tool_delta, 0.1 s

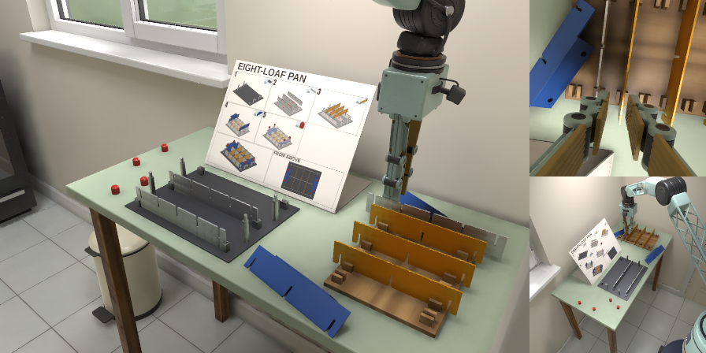R 263 429 757, -2 100 0, -60 -1 -80, 24. Base. Camera 542, 0 47 88, 100 1 0

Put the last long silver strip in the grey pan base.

R545480501502502500500 B500500500
